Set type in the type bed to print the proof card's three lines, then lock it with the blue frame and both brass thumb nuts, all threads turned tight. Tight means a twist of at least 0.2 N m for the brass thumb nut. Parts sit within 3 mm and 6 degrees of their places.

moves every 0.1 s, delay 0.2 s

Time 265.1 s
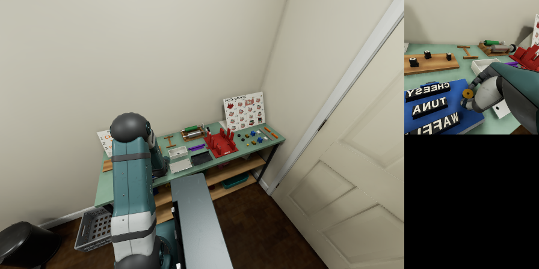C541 R430689386461591515534500594016t515526624i515569625m506544570e448559324 E395541

R498499501497486488500m500500502
R498499501498486489500m500500502
R498499501499486489500m500500502
R498499501500486489500
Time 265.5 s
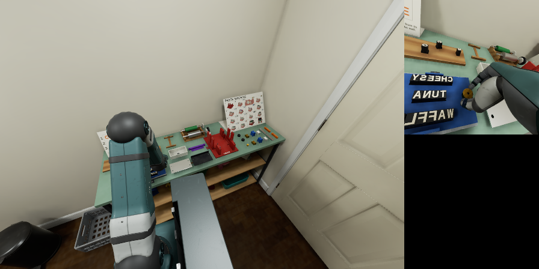C541 R430689386477597503513500599015t515526624i515569625m506544572e447558322 E395541

R498500500500486490500
R498500500501486490500m500500501
R498499500501487491500
R493499499501490494500
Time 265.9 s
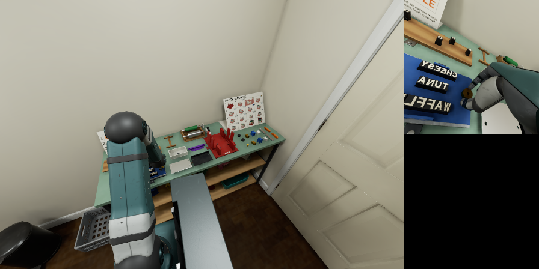C541 R430689386492600500492500600015t515526624i515569625m506544574e446557321 E395541

R485500497500493497500
R486500492500496499500
R495500486
R505500490500501501500
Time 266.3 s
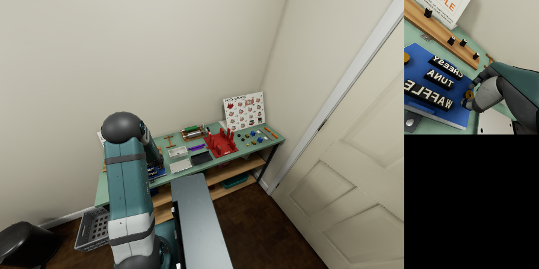C541 R426689385500600500478500597015t515526624i515569625m506544574e444557321 E395541

R514501501500504500500
R519500505500505500500
R525501500500505500500
R519501507500504500500i499493499
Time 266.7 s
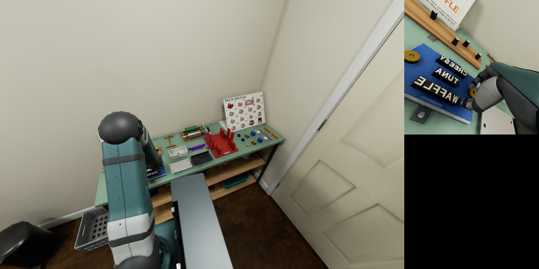C541 R429689383500600501480499598017t515526624i516572626m506544574e447556320 E395541

R505500523i500492499
R492500522499499500500i500497500
R485500505500497500500
R481499496501496500500i500501500
